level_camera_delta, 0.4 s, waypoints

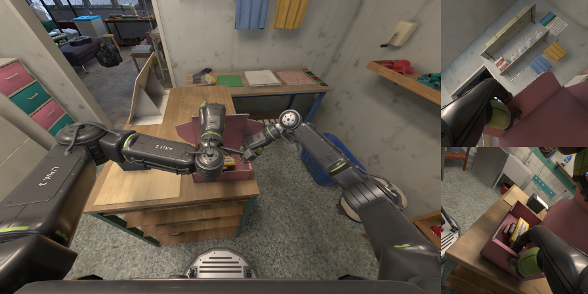R 114 494 373, -10 100 -1, -99 -10 -8, 4, tips 16 37 124, 24 56 126, 10 55 125, -10 43 56, -22 41 51. L -11 310 422, -5 57 82, -8 82 -57, 0, tips 16 -38 124, 22 -50 126, 5 -50 123, -13 -47 121, -28 -88 110. Base. Head 0 48. Camera 563, 0 75 67, 100 0 0

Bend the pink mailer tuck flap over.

R500499500500500500496t502533483i498486494m496485492r500499500l500500500 L500519490517499502500t503469484i497522489m499504497r501505497l501499500 B500500500
